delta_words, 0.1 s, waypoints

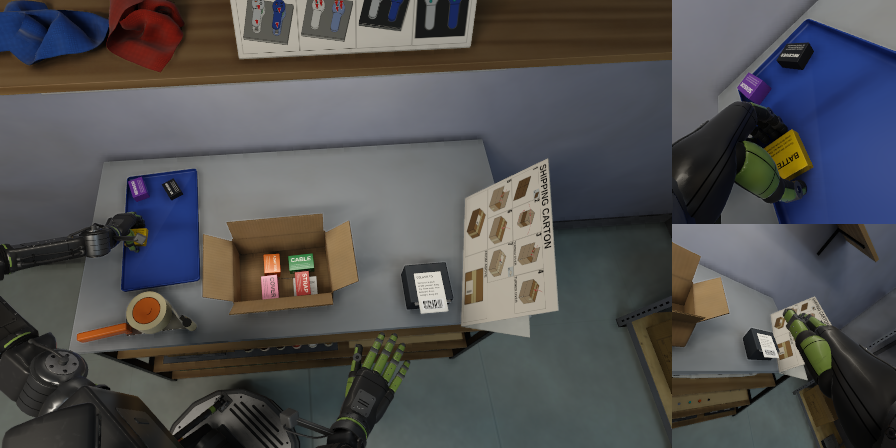R 68 939 104, 15 95 26, 46 -30 83, 30, tips 55 104 74, 27 144 97, 4 154 102, -18 145 97, -40 122 85. L -593 1219 553, 0 100 0, 4 0 -100, 67, tips 15 -6 124, 21 -88 125, 4 -88 125, -12 -88 121, -27 -88 109. Base. Camera 1237, 1 90 44, 100 -1 0

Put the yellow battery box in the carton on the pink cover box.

R away 1 tipaway 0 open 1t500500500i501500500m500500500r501500500l500501500 L down 2 near 1 tipaway 0 close 22t500494500i500508500m500508500r500509500l500502500 B500500500
